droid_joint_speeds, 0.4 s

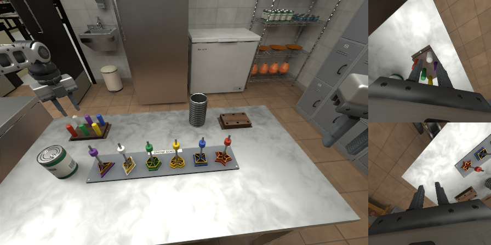R joints 102 74 -78 127 -73 106 79, 317 -286 231, 0 0 -100, 39 92 0, 28. L joints 98 48 -114 48 106 -81 51, 546 461 103, -1 0 -100, 80 -60 0, 35. Torso joints 257. Base. Head 3 43. Camera 123 4 452, 73 4 -68, 5 -100 0

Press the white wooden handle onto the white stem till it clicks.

[0.00, 0.00, 0.00, 0.00, 0.00, 0.00, 0.00, 0.74, -0.14, -0.04, -0.11, -0.06, 0.10, 0.20, -0.04, 0.68, 0.001, 0.000, 0.000, 0.000, 0.00, 0.00]
